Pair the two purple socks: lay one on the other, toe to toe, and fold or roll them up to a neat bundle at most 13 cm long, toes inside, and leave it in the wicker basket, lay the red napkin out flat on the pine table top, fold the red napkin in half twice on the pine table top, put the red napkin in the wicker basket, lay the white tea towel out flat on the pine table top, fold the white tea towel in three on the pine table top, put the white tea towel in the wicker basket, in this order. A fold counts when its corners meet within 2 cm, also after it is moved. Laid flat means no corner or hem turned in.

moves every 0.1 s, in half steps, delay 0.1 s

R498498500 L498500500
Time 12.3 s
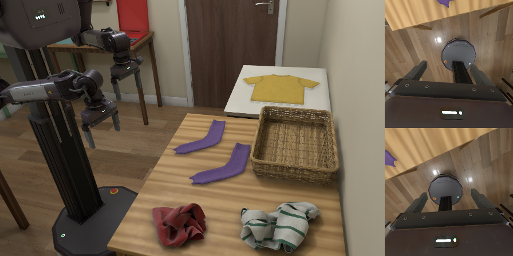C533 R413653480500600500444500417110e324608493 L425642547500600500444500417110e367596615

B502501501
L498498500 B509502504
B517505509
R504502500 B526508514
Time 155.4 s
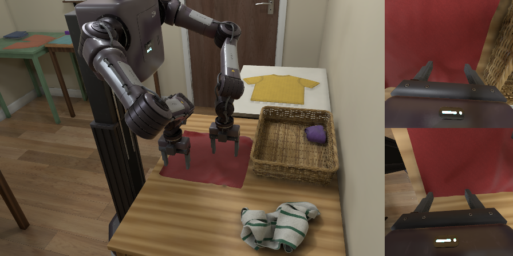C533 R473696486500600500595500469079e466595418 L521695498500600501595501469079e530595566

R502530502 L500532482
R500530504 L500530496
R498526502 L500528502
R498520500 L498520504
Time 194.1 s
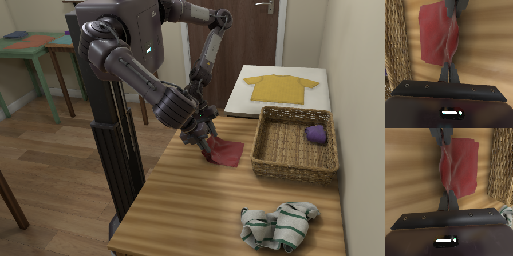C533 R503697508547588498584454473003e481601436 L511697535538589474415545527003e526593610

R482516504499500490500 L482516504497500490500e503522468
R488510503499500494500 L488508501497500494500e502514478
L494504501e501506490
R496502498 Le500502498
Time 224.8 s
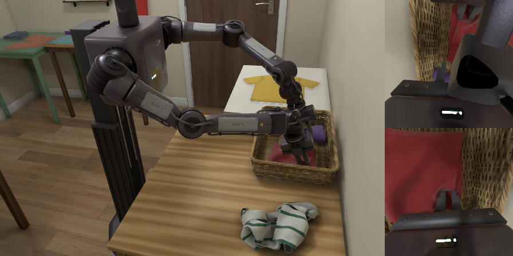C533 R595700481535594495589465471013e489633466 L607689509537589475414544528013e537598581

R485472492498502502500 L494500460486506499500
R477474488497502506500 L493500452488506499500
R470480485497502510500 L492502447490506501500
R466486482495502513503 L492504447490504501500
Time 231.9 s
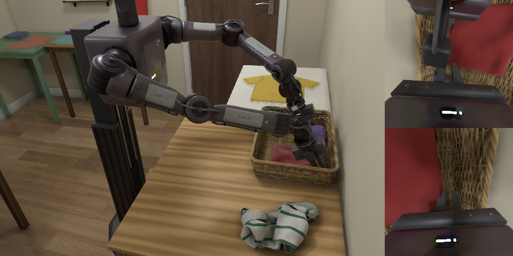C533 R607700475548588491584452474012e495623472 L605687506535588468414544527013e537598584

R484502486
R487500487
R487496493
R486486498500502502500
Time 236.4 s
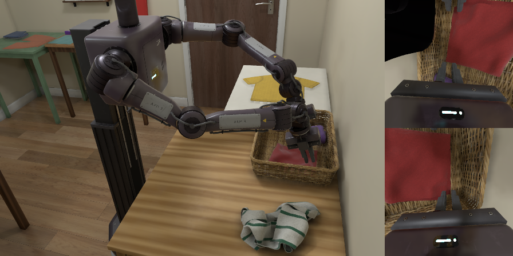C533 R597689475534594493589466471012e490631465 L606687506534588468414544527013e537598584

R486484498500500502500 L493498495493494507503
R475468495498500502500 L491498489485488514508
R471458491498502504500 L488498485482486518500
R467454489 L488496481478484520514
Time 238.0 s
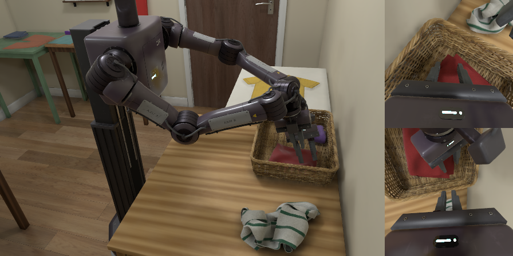C533 R582667467528596491591470470012e485639469 L596693476514577438402503482042e532614568

R494494499 L491520477496496502500
L495522488
L497520492e478506444
L497516494e476506446
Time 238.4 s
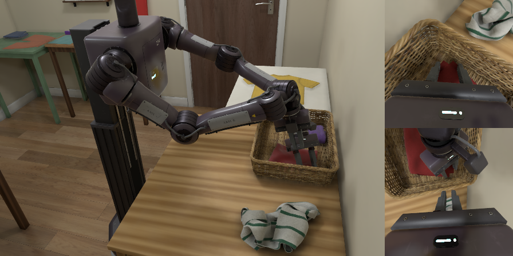C533 R581666467528596491591471471012e485639470 L595698470513575436402500479042e529617558

L496510498e477506454
L494504501500500500497e483504470
L490504503
L488504503500500500492
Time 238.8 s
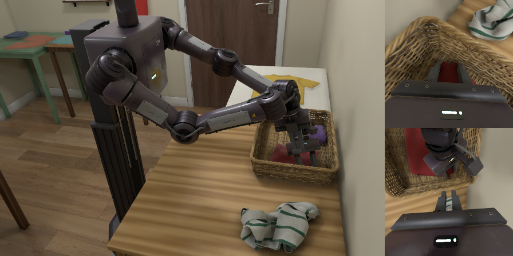C533 R581666467528596491591470471012e485639470 L596701468513575435402500480042e525617550

L488504501
L488504505502500500497
L487504505
L487504505502500500497
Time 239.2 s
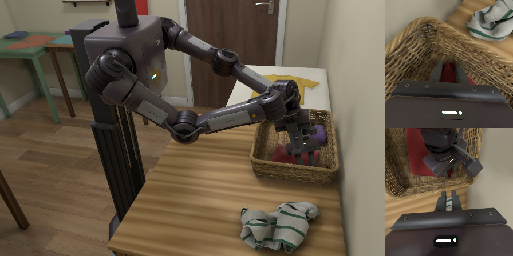C533 R581666467528596491591471470012e485639469 L595701468513575435402500480032e526617551

L486504503
L487504505
L487504505
hold
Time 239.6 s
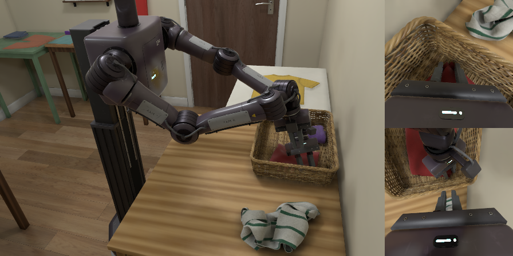C533 R581666467528596491591471470012e485639469 L594701468513575435402500480029e527617554

hold
L490496505
L493488507
L497476512
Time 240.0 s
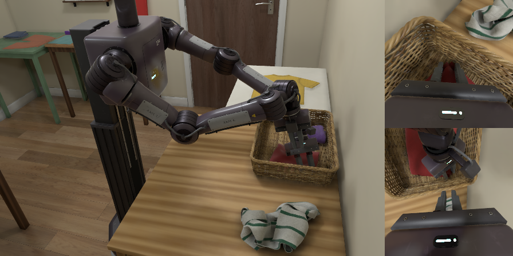C533 R581666467528596491591471470012e485639469 L594700468513575435402500480029e527617555

L500464518
R498498504 L499462530504504496500
R498500504 L498466540507510491496
R500502504 L501474548511516487500
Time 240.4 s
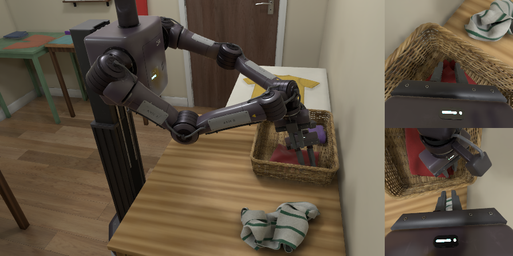C533 R581666467528596491591471470012e485639470 L595694471514576436402502481029e531614563

R502504504 L502480554512522485492e516470533
R504506504 L502482558516524482500
R505506506 L504482558518524480489
R505504506 L504484558516524480500
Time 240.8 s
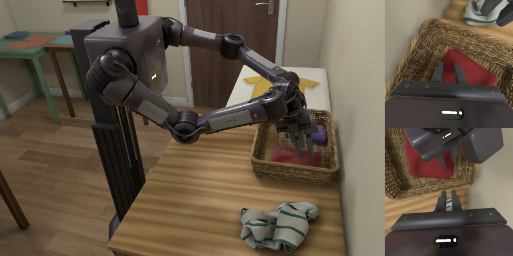C533 R583667468528596491591471470012e486638469 L596690483514580442401514497021e535608574

R503504506 L504484558516526480497
R503506506 L504484556516524480500
R505510506 L504482554516522480500
R511520509502498498500 L501486548516516484500
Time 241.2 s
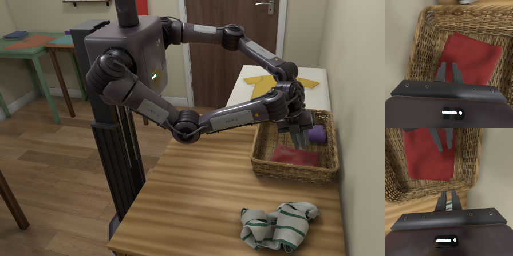C533 R584669469528596491591471470012e486637468 L598686496516585449406529518015e537601583

R516534514502498496500 L500488538517508486500
R518544516502500496500 L499488530517500488500
R520552518501500494500 L497490526515496490497e502482500
R522552518501498494500 L497490525513494491497e504484498
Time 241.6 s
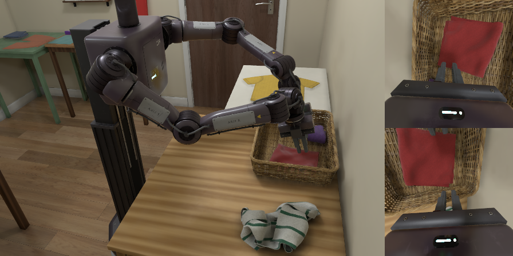C533 R588676472529595492591469471012e487636465 L598684505523588459411536528015e537596588

R520548516501498494500 L496492523513494491497e502486496
R513534513 L498492514509494493500
R507522507502500498500 L499494508506496497500
R502508504 L496498504
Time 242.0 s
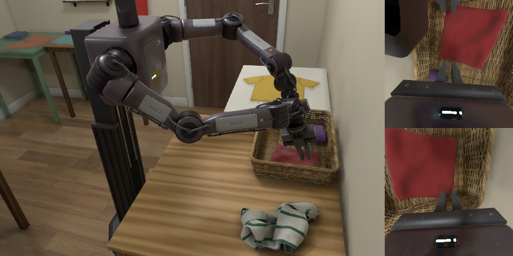C533 R593687475533594492590466471012e488634464 L598682509530590468412539528012e537592590

L496498500502500500500
hold
hold
hold
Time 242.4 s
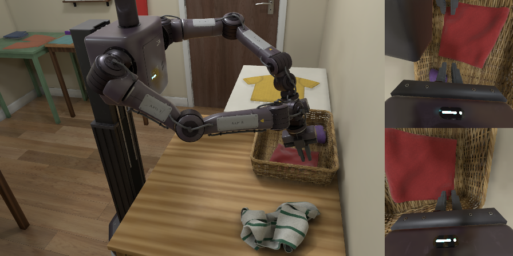C533 R594688476533594493590466471012e488634464 L598682510530590470412539528012e537592589

hold
R496500498 L498500498
R494500499
R494498499
hold
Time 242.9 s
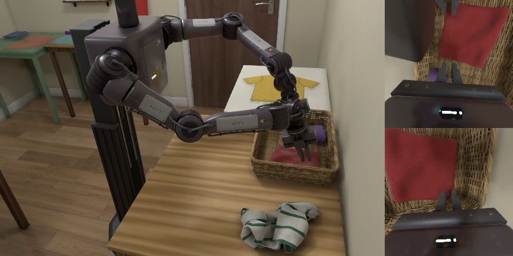C533 R593688476533594493590466471012e488634464 L598682510530590470412539528012e537592589

hold
hold
R490498497 L499514488504500502500
R481498494 L502532478507498505500
R477500490 L505546469511496507500
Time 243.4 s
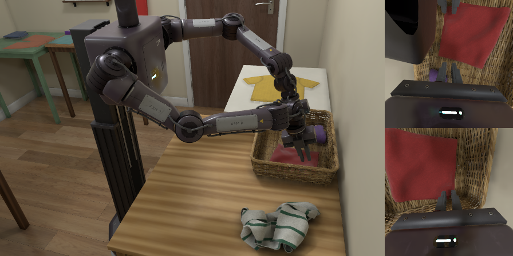C533 R593688476533594493590466471012e488635464 L598684509530591471412538528012e537593587

R475498491 L507550467511496507500
R477498494 L503546472509498505500
R483498496 L500540484506498503500
L497530492504500502500
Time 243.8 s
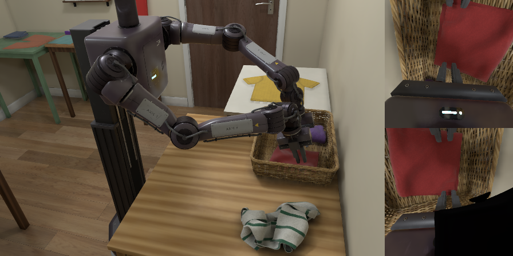C533 R588688474533594493590466471012e484639462 L600695502525594478409531529012e536600570

R494498501 L498522496
L496514498
L496508500
L495502507
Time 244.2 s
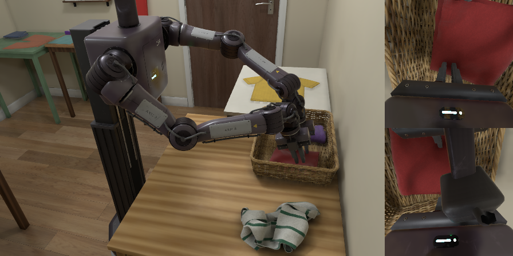C533 R587688474533594493590466471012e483640462 L600700501524595480409530529012e534604564

L494500515
L492500523
L491500529
L493500529
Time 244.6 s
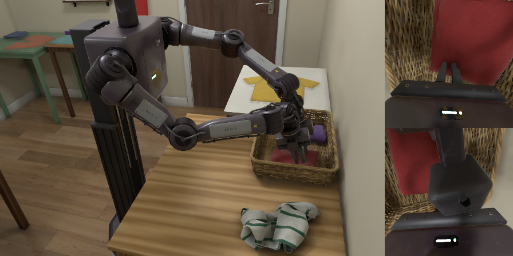C533 R587688474533594493590466471012e483640462 L600701503525595480409530530012e535603567

L493500525
L494500519
L495498513
L495490509
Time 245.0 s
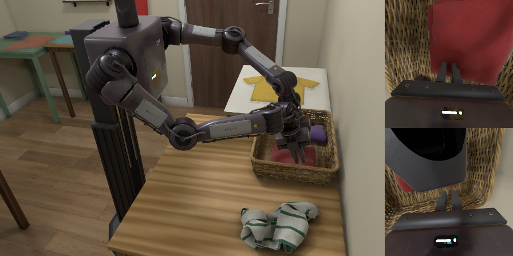C533 R587688474533594493590466471012e483640462 L599701508524595479409530529012e536602573

R494498503500500502511 L495478509
R491498507501500508500 L489464513498500498500
R487498511501500512526 L482456520494500499500e507474544
R481496514504500516500 L479452528494502499500e500468558
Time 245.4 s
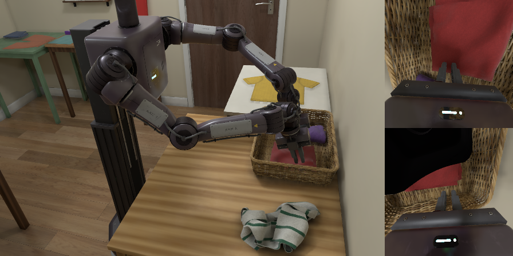C533 R587688474531595493590469471012e484639463 L598697510525595479409530529012e537600578

R480496518504500522538 L475452533492502499500e499470562
R480498518502502522500 L475456533492502499500e496478559
R482498516502500518514 L479462528494502499500
R483498510503500514500 L484472520496502498500
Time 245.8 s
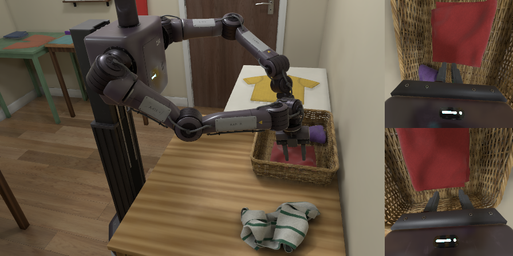C533 R583688478517599496594483470050e488634468 L593687517526593473410533528012e537593593

R488498505503500508500 L489480511
R492498501500500504500
hold
L496500500
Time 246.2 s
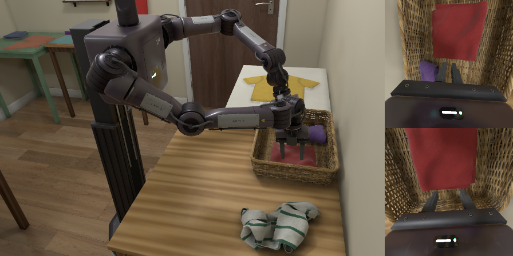C533 R581688480509600497595490470055e490632470 L591682520526592471411534529012e536591599

L496498500
R496500500500502500500
R498506498502508502500
R498514496505516506500
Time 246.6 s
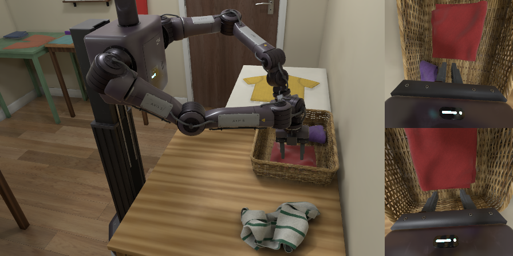C533 R581688480509600497595490469055e490631470 L591682520526592471411534529012e536591599

R497520494505524510500
R497522494505526510500
R498512496503516506500e513486507
Re499510512
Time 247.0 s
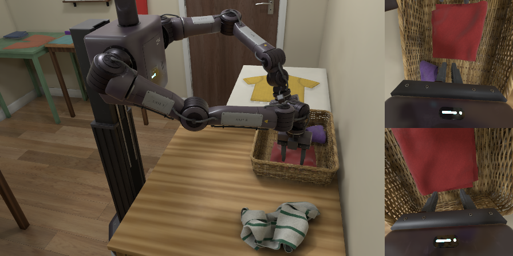C533 R582693479502600499589498454055e493627471 L591682520526592471411534529012e536591599

Re492518515
Re494512515
Re497506512
R496500498e499502512
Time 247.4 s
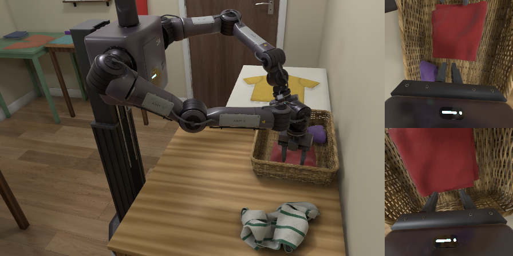C533 R582693479501600500588499452055e491631474 L591682520526592471411534529012e536591600

Re501498514
hold
R496498500500502500503e507488513
R496508496502510504500
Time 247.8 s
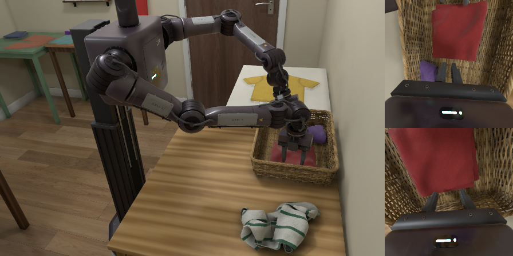C533 R582694479501600500588499453055e490633476 L591682520526592471411534529012e536591599

R497518494503518508500
R499524494503520508500
R496522498502514504500
R492518499
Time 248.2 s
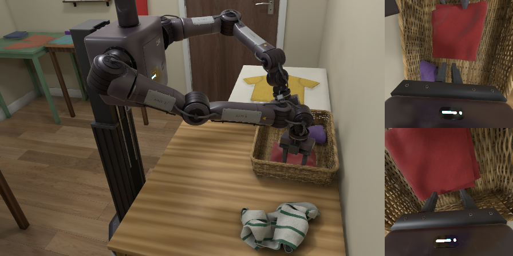C533 R583698478497600502582504443058e495624477 L591682520526592471411534529012e536591599

R490514499
R488508499e515470488
R488504499500500500504e507476489
R486502499e502498496
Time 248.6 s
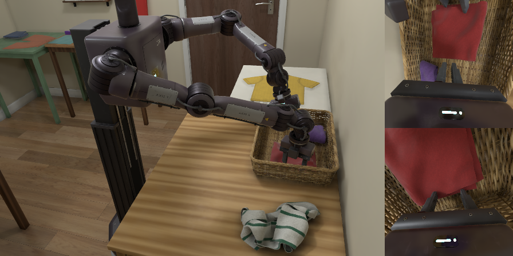C533 R583702478497600502581504441058e498617476 L591682520526592471411534529012e536591600

R486502499502502500504e494522501
R484502500502500502500e490524501
R484502500500500502504
R484502502
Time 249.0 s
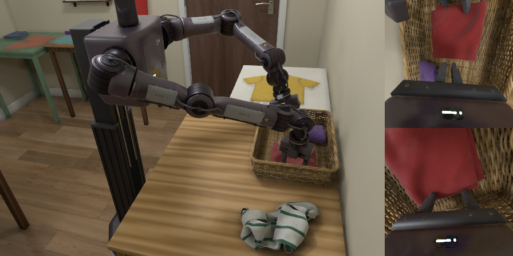C533 R583702479497600503580504441066e497619476 L591682520526592471411534529012e536591599

R484502502500500502504
R482502502
R482502502502500502504
R482502500
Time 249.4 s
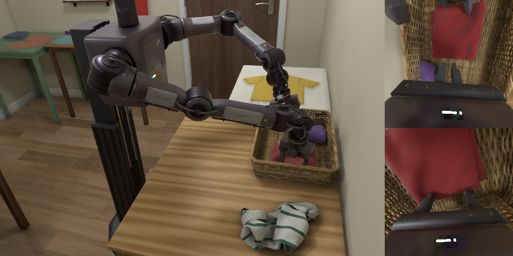C533 R582702479497600502580504441074e496622477 L591682520526592471411534529012e536591599

R482502500
hold
hold
hold
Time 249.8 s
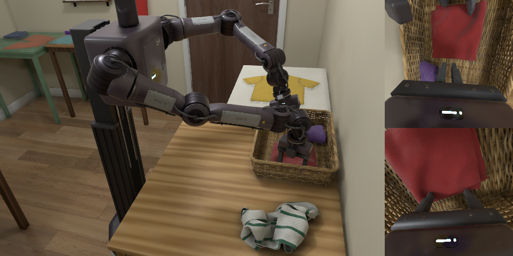C533 R581702480497600503580504441078e494627477 L591682520526592471411534529012e536591599

R488502497500500502495
R490502497500498502490
R491502495500498502490
R491502495502498502490
R491502495502498502495
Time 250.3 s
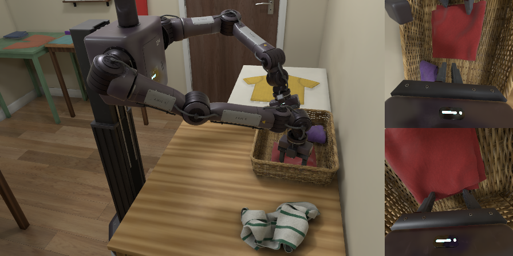C533 R582702479497600502581504441068e495625477 L591682520526592471411534529012e536591599

R491502495500498502490
R491502495500498502496e521452494
R489500495e517458494
Re506482497
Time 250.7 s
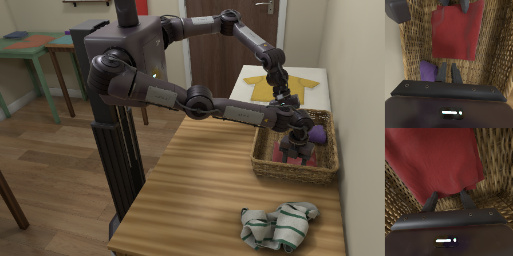C533 R583702479497600502582504443056e498619476 L591682520526592471411534529012e536591599

R486500498500498502500
R486502498
R488502497500500500500
R490502497500500498500e494522499
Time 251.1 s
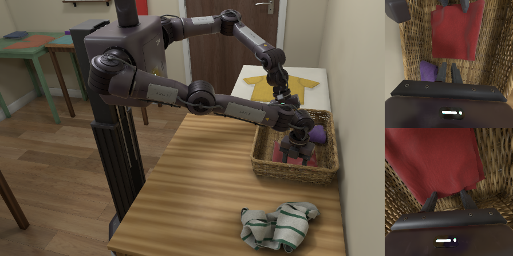C533 R583702478497600502582504444058e499616476 L591682520526592471411534529012e536591599

Re485538496
R486502498
R486502498498500500504
R486502499
